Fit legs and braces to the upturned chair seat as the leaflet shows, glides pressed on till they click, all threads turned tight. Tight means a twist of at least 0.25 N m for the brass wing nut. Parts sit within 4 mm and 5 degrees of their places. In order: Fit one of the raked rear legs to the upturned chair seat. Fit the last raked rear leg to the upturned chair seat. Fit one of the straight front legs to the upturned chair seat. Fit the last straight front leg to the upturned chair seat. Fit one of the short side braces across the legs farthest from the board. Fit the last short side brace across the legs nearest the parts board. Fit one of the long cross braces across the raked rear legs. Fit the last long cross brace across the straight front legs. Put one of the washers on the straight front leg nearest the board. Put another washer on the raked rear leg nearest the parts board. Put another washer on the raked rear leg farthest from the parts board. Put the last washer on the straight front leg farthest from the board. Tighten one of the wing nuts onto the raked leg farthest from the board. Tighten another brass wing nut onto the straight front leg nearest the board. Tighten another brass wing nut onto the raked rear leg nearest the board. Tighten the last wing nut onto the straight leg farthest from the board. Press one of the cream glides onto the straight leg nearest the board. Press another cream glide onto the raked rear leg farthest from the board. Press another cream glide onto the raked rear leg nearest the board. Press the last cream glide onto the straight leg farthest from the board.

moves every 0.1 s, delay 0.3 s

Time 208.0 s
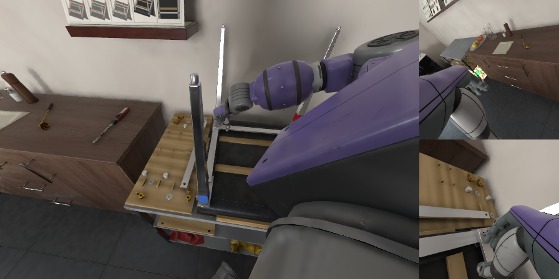C545 R514601373519597513440501580032t515523624i524570625m507570626r490540566e585523324 L371485207500600500576500435096t515512623i521394624m504394625r487393622e429481148 E450545

R465517486498473501500
R470520488498474501500
R481523492499479501500
R491523496499485501500
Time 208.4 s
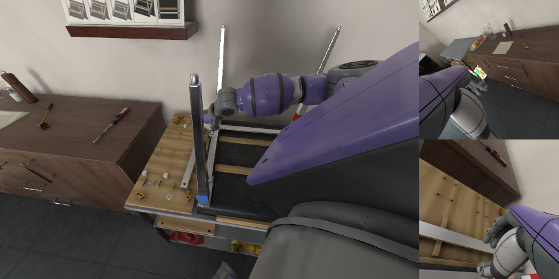C545 R495605367511598517413501550032t515523624i524570625m507570626r490540566e580536328 L371485207500600500576500435096t515512623i521394624m504394625r487393622e429481148 E450545

R497516498500492501500
hold
R501501500500499500500
hold
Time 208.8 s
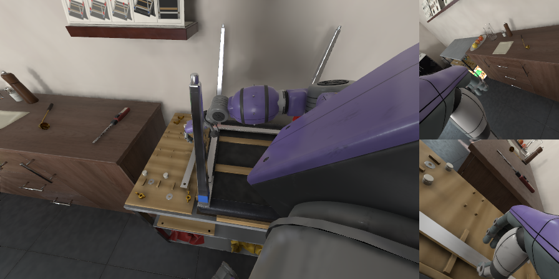C545 R486614363504598517402501521032t515523624i524570625m507570626r490540566e575545329 L371485207500600500576500435096t515512623i521394624m504394625r487393622e429481148 E450545

hold
R500508500500500499500
R499515500
R499516500500500499500
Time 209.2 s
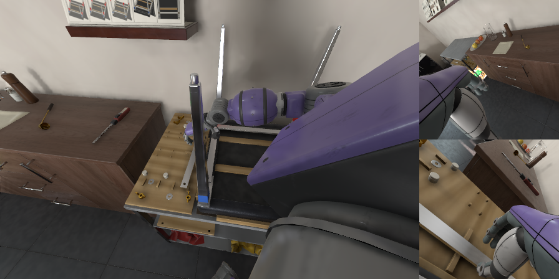C545 R485616363503598517402500518032t515523624i524570625m507570626r490540566e575546329 L371485207500600500576500435096t515512623i521394624m504394625r487393622e429481148 E450545

R500512500
R500508500
R500506500
R500504500
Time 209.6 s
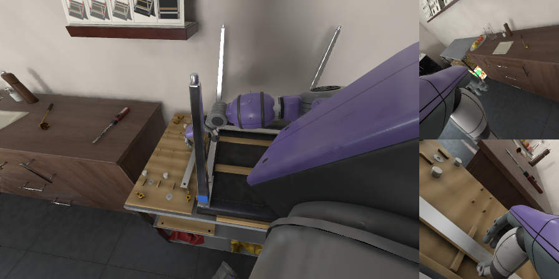C545 R485621363505598517402501518032t515523624i524570625m507570626r490540566e574549329 L371485207500600500576500435096t515512623i521394624m504394625r487393622e429481148 E450545

R500503500
hold
hold
hold
